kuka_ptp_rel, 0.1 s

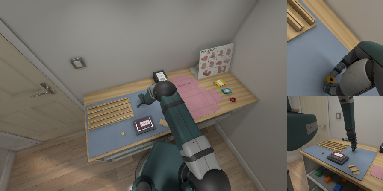R joints -47 75 85 -17 -2, 467 451 24, 1 -1 -100, 67 74 0, 5, tips 15 33 124, 15 62 126, 6 44 73. Torso joints 837. Base. Head 26 57. Camera 3 204 955, 48 24 -84, 44 -90 0

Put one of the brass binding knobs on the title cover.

PTP_REL {A1 0.01, A2 -0.67, A3 0.56, A4 0.11, A5 -0.01}
GRIP(0.0)
SET_middle({middle_x 0.0, middle_y 0.2, middle_z -1.5})
